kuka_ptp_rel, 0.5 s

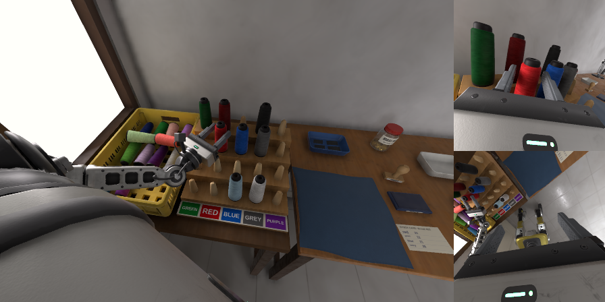R joints 151 14 -121 75 -32 99 -132, 396 -73 571, 0 0 -100, 0 -100 0, 110. L joints -10 57 -33 107 -92 -43 138, 462 311 191, 99 -9 13, -9 -100 0, 53. Torso joints 472. Base. Head 34 48. Camera 105 44 584, 56 37 -74, 56 -83 0

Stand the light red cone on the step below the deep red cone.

R: PTP_REL {A1 0.03, A2 0.04, A3 0.00, A4 0.05, A5 0.00, A6 -0.01, A7 0.01}
L: PTP_REL {A1 -1.54, A2 1.49, A3 1.57, A4 3.08, A5 3.10, A6 -0.19, A7 -3.07}
L: GRIP(52.8)
